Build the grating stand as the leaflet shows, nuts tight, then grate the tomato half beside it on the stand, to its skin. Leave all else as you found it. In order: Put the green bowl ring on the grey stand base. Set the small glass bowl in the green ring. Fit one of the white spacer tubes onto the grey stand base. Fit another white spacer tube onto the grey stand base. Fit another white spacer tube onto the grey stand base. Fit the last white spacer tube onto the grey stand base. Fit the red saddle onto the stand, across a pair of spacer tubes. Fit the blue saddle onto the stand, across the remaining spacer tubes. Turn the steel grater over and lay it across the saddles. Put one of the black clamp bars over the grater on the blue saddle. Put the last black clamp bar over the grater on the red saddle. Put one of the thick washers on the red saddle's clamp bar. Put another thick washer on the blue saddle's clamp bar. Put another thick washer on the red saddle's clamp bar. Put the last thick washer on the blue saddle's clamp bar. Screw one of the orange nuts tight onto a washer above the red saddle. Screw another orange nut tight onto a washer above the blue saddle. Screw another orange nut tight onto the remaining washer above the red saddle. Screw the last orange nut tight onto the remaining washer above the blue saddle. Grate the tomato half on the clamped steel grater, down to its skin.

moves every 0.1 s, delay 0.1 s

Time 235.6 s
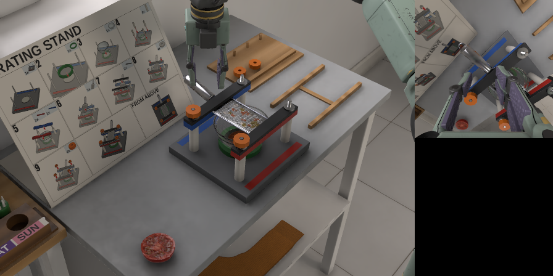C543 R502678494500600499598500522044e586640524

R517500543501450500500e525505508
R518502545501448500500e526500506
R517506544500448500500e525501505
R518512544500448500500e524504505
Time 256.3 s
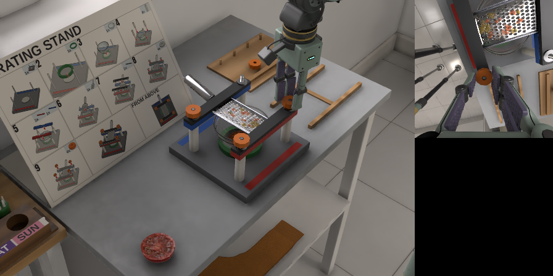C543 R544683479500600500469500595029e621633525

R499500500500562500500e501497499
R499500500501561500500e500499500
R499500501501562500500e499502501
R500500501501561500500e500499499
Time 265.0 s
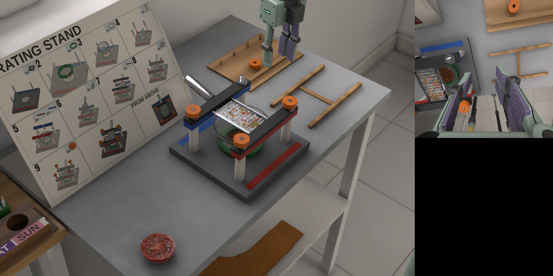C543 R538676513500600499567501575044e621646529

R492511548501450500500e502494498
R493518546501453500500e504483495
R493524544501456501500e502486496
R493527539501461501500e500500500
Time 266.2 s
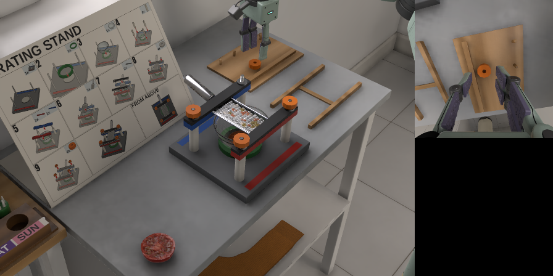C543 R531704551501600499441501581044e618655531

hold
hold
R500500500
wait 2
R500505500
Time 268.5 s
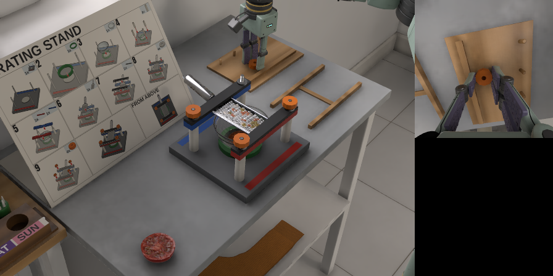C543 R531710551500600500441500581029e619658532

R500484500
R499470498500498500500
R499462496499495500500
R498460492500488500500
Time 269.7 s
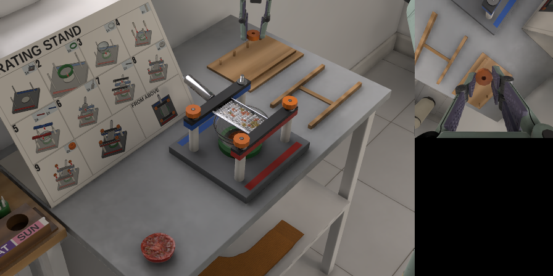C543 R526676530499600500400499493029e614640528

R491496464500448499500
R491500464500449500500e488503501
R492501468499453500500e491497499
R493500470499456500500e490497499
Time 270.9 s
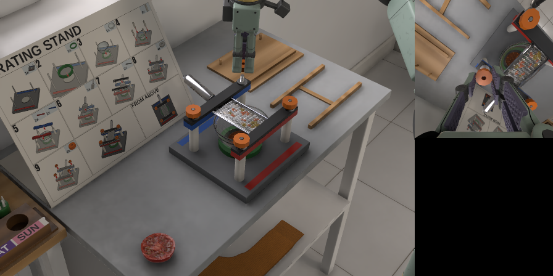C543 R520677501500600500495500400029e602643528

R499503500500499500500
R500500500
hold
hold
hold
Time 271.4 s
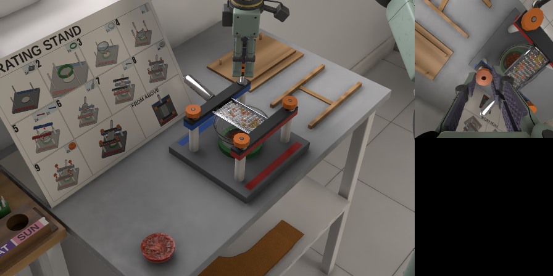C543 R520678501500600500496500400029e601644529

R500501500
R500504500
R500505500
R500506501
R500506500
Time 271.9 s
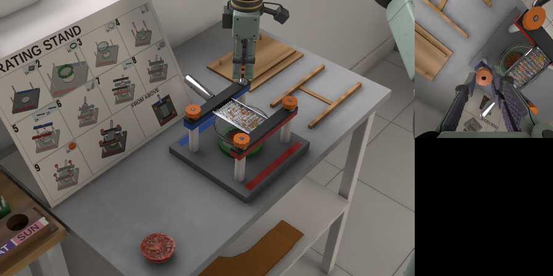C543 R520679501500600500496500400029e602645529

R500506500
R500505500
R500505500
R500504500
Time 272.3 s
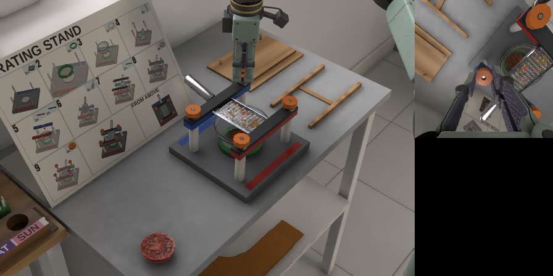C543 R520682501500600500496500400029e602646529

hold
R500500500
hold
hold
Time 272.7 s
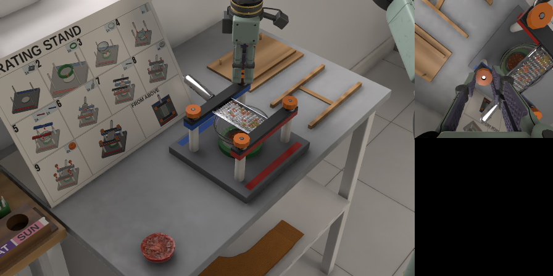C543 R520682501500600500496500400029e602646529

hold
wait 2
R500500500500524500500e508475493
R500501500500549500500
R500501500500561500500e507477493
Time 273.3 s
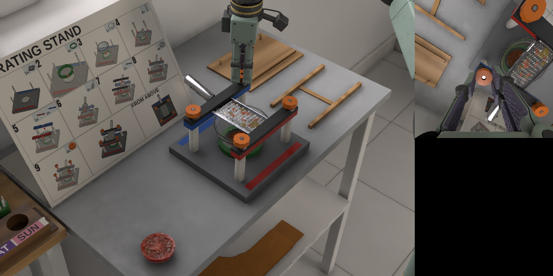C543 R520682501500600500474500404029e603642528

R500501500500561500500
R500501500500561500500e504485494
R500501500500562500500e502491496
R500501500500562500500e500498499
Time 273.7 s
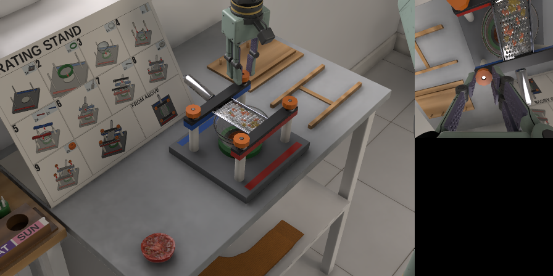C543 R520682501500600500405500468029e606633525

R500501500500562500500e499502501
R500501500500561500500e500500500
R500501500500558500500e499505502
R500501500500545500500
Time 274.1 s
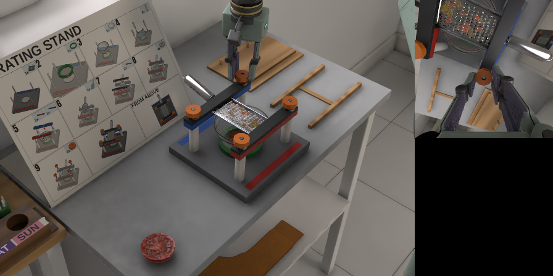C543 R520682501500600500415500553029e606633525

R500501500500529500500e501500500
R500501500500522500500
R500501500500520500500
R500501500500520500500e501499500
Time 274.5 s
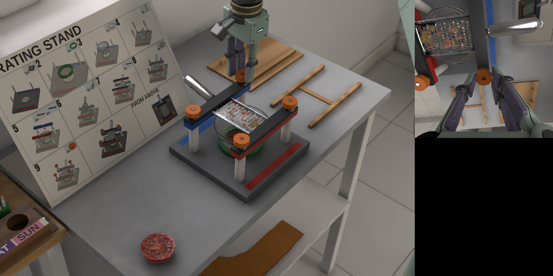C543 R520682501500600500438500578029e606633525

R500501500500522500500e499507503
R500501500500537500500e500503501
R500501500500552500500e500502501
R500501500500559500500e500502501
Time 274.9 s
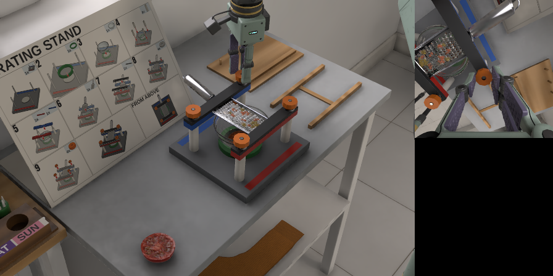C543 R520682501500600500488500599029e606633525

R500501500500562500500e500501501
R500501500500561500500e500498499
R500501500500560500500e501498499
R500501500500561500500e500503501
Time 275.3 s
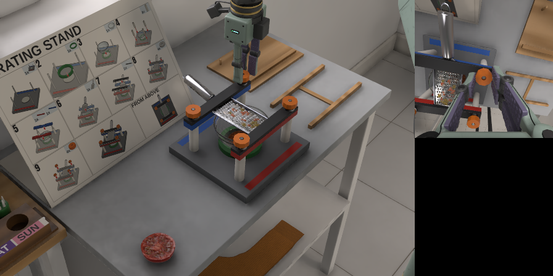C543 R520682501500600500561500579029e606633525

R500501500500561500500e501500500
R500501500500562500500e500503501
R500501500500561500500e501501501
R500501500500561500500e500502501
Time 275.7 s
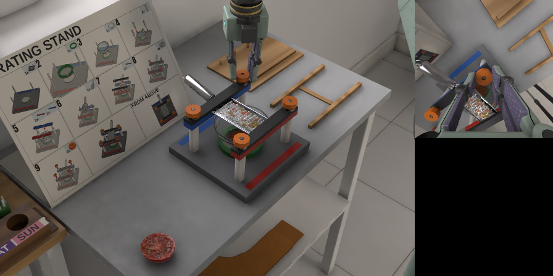C543 R520682501500600500600500492029e606633525

R500501500500553500511
R500501500500513500500e500503501
R500500500501467500500
R500499500500443500500
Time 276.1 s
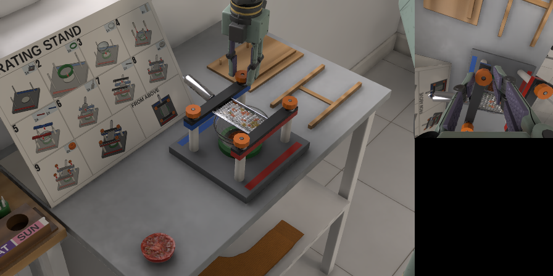C543 R520682501500600500596500472040e605635526

R500499500500439500500
R500500500500438500500
R499500500500440500500e497509503
R500500500500439500500e500500500
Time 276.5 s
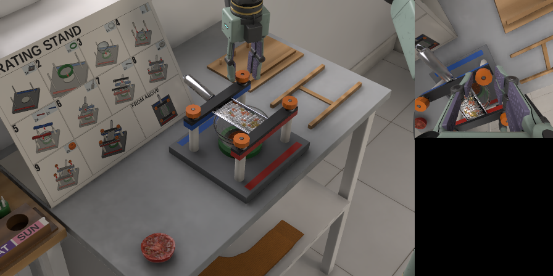C543 R520682501500600500583500556040e603642528

R500500500500439500500e501497499
R500500500500438500500e501499500
R500500500500438500500e500500500
R500500500500439500500e501500500
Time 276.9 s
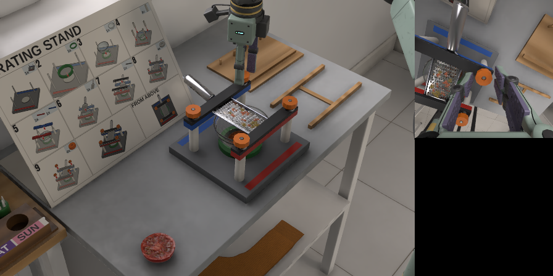C543 R520682501500600500509500600040e603641528

R500500500500439500500e501500500
R500500500500439500500e500499500
R500500500500440500500e500500500
R500500500500439500500e500500500
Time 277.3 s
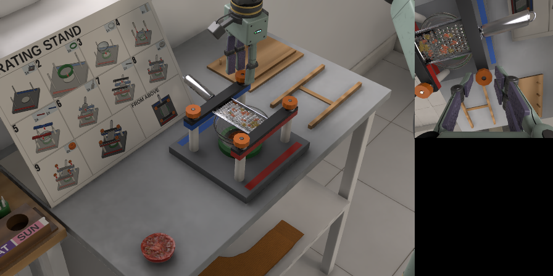C543 R520682501500600500428500570040e604641528

R500500500500440500500e500500500
R500500500500439500500e498504501
R500501500500438500500e500501500
R500500500500439500500e499501500
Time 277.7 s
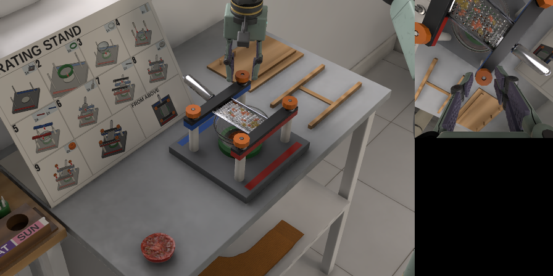C543 R520682501500600500401500489040e603642528

R500499500500440500500e500497499
R500500500500438500500e499503501
R500500500500439500500e500497499
R500500500500440500500
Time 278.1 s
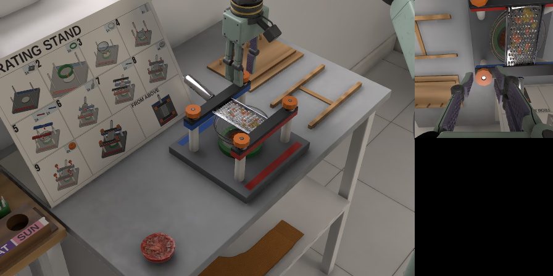C543 R520682501500600500445500417040e603642528

R500500500500446500481
R500501500500488500500
R500501500500532500500e504486496
R500499500501557500500
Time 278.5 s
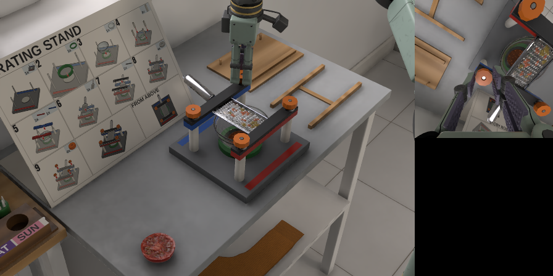C543 R520682501500600500463500407030e603642528

R500499499500561500500
R500499500500561500500
R500499500500561500500e504485494
R500499500500561500500e503492497
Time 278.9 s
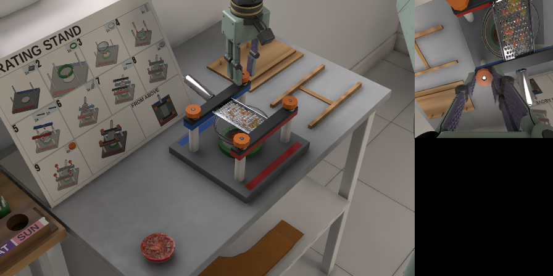C543 R520682501500600500409500459029e606635526

R500499500500561500500e499500500
R500499500500562500500e500497499
R499499500500560500500e499500500
R499499500500562500500e500497499
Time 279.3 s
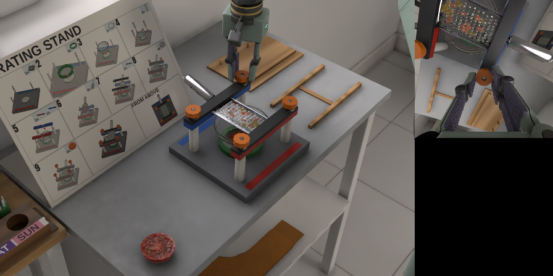C543 R520682501500600500416500554029e606633525

R500499500500561500500e499501500
R500499500500560500500e499502501
R500499500500561500500e499501500
R500499500500562500500e500498499
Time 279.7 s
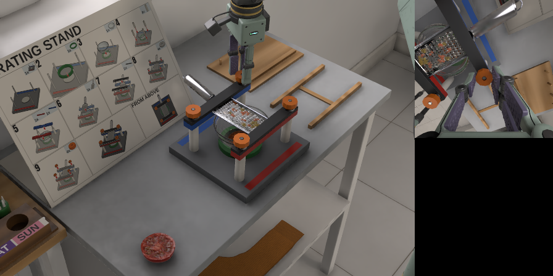C543 R520682501500600500476500597029e606634525

R500499500500562500500e500498499
R500499500500561500500e499502501
R500499500500558500500e500498499
R500499500500545500500e501495498
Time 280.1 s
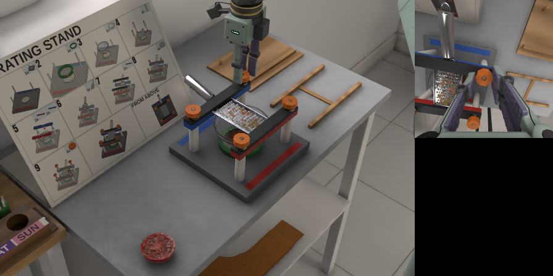C543 R520683501500600500568500574029e606633525

R500499500500531500500e499502501
R500499500500522500500e498507503
R500499500500520500500
R500499500500520500500
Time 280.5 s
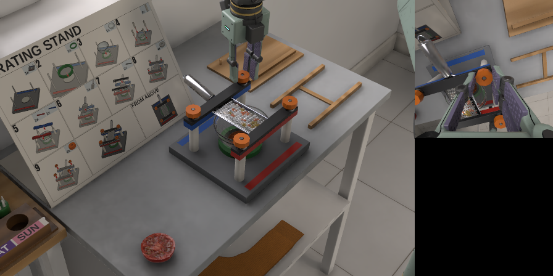C543 R520683501500600500590500543029e606634526

R500499500500523500500e501497499
R501499500500536500500e499503501
R501499500500551500500e500500500
R501499500500560500500e500499499
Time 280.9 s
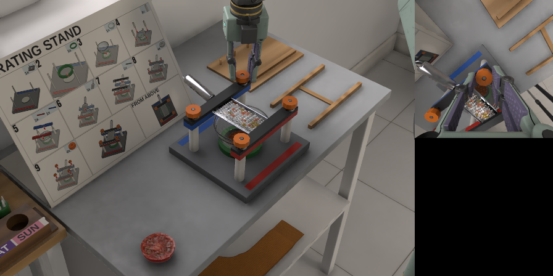C543 R520683501500600500600500493029e606633525

R500499500500558500500
R500499500500537500500
R500499500500514500500
hold
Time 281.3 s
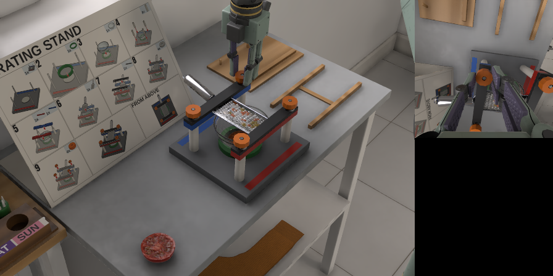C543 R520683501500600500581500442029e607630524

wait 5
R500498499
hold
hold
R500498500500476500510e497512506
R500498500500451500500
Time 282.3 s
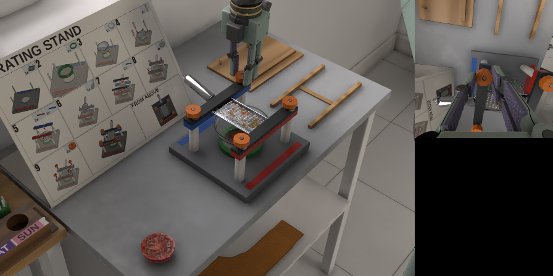C543 R520683501500600500587500451030e606632525

R500499499500438500500
R501501500500440500500
R500501500500439500500
R500500500500439500500e496509502
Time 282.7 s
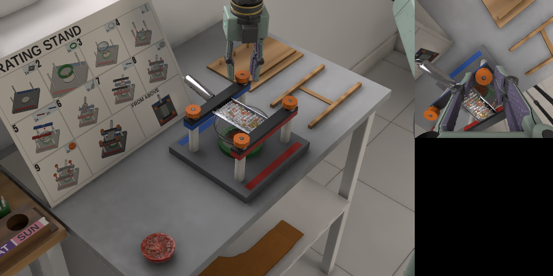C543 R520682501499600500593501537039e604641528

R500500500500440499500e498504501
R500500500500439500500e500497499
R500500500500439500500e499500500
R501500500500439500500e501497499
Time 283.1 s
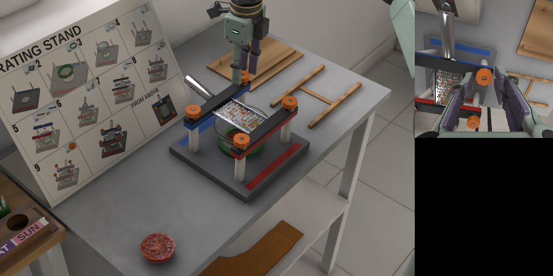C543 R520682501500600500531500595039e603642528

R500500500500438500500e500503501
R500500500500438500500e500497499
R500500500500439500500e500500500
R500500500500438500500e501497499
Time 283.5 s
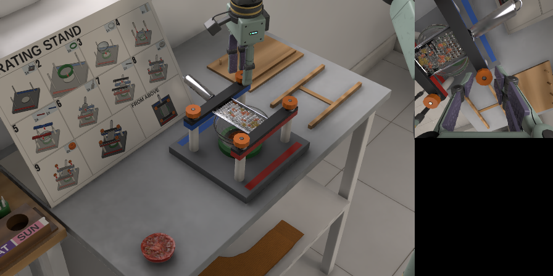C543 R520682501500600500446500584039e603641528

R500500500500439500500e500503501
R500500500500439500500e501499500
R500500500500438500500e500502501
R500500500500439500500e501497499
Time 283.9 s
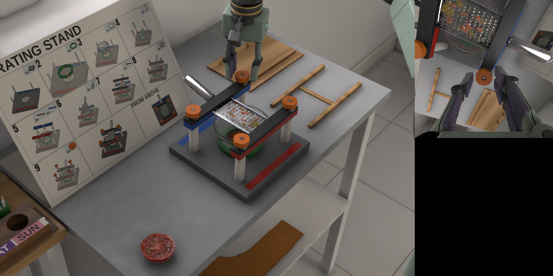C543 R520682501500600500403500523039e603642528

R500500500500439500500e499501500
R500500500500439500500e501498499
R500500500500438500500e499501500
R500500500500438500500e500498499
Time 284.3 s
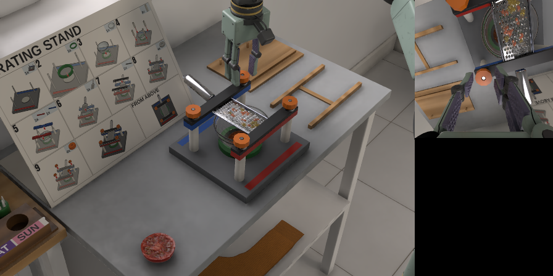C543 R520682501500600500427500431039e604641528

R500500500500438500500
R500500500500446500482e496510503
R500500500500488500500
R500500500500532499500
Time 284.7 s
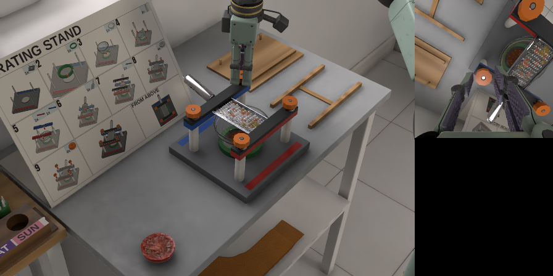C543 R520682501500600500480500402034e603643529

R500500500500556499500
R500500499500560500500
R500500499500561500500
R500500499500562500500e504488495
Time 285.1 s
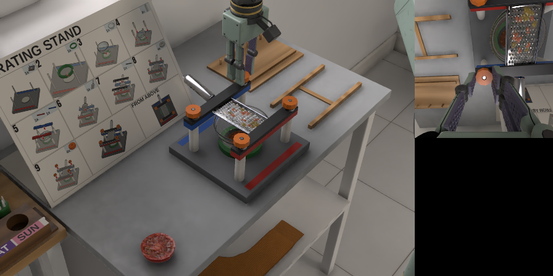C543 R520682501500600500414500449029e605635526

R500500499500561500500e503491496
R500500499500558500500e500500500
R499500499500546500500
R499500499500531500500
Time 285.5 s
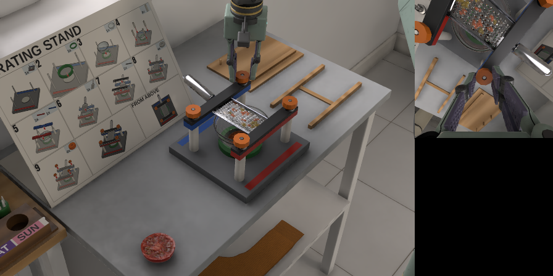C543 R520682501500600500402500520029e606633525

R499500499500522500500e501495498
R499500500500520500500e500502501
R499500500500520500500e498509504
R499500500500523500500
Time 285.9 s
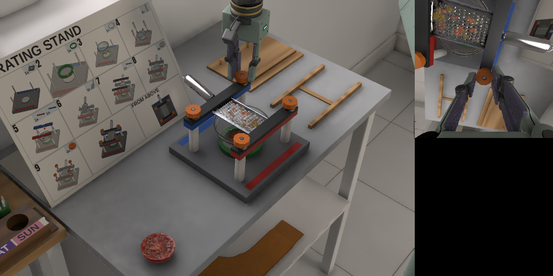C543 R520682501500600500416500554029e606634525

R499500500500536500500e500500500
R499500500500551500500e500498499
R499500500500560500500e500500500
R499500500500561500500e501498499
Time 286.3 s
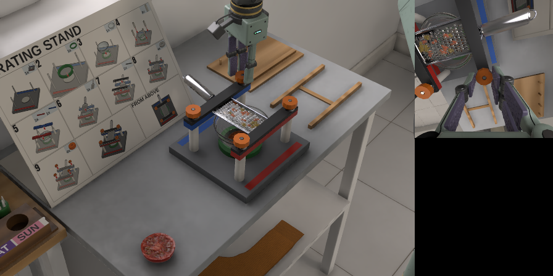C543 R520682501500600500467500594029e606633525

R499500500500561500500e500502501
R500500500500560500500e501499500
R500500500501561500500e499502501
R500500500501561500500e501497499
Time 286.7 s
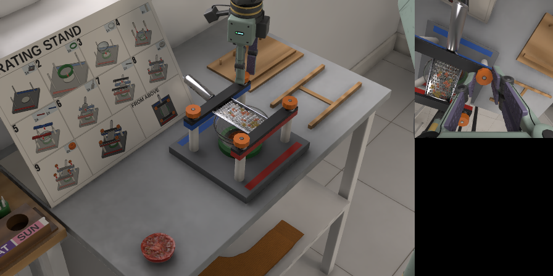C543 R520682501500600500552500585029e606633525

R500500500500561500500e500500500
R500500500500562500500e500499499
R500500500500560500500e500501500
R501500500500560500500e500503501
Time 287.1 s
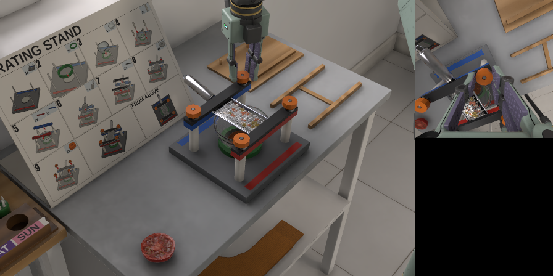C543 R519682501500600500599500514029e606633525

R501500500500561500500e500500500
R501500500500557500500
R501500500500538500500
R501500500500515500500
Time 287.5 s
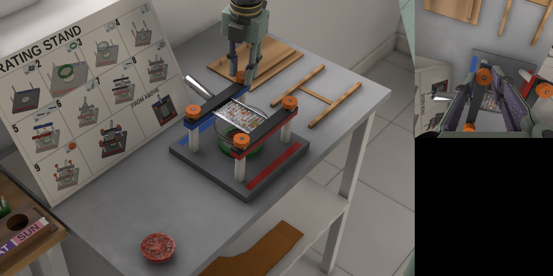C543 R519683501500600500582500443029e607630524

hold
hold
R501500499500475500511
R501500500500450500500e494522509
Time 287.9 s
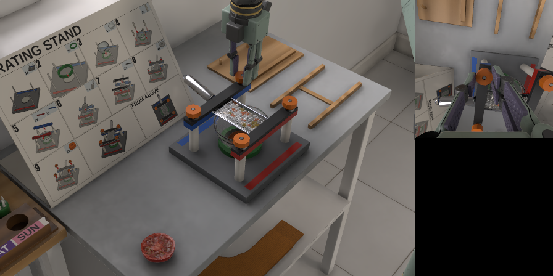C543 R520682501500600500587500451030e607631524

R501500500500439500500
R500500500500439500500
R499500499500438500500
R499500500500439500500e496507502
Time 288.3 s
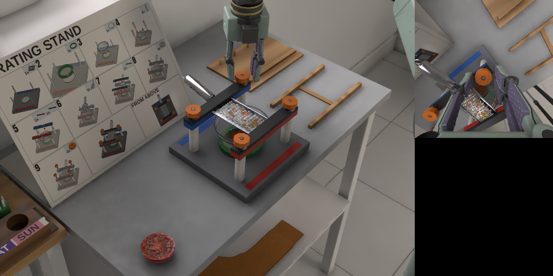C543 R520682501500600500593500536040e604641528

R500500500500438500500
R501500500501440500500e501496499
R500501500500440500500
R500500500500440500500e501496499
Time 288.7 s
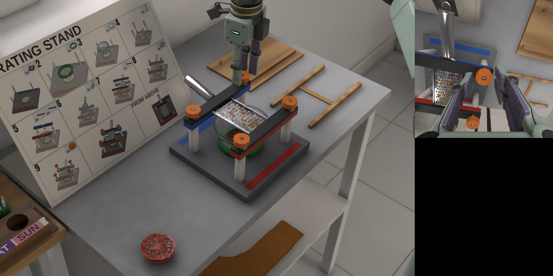C543 R520682501500600500531500595040e603642528

R500500500500439500500e500500500
R500499500500440500500e502496499
R500500500500440500500
R500500500500438500500e500500500
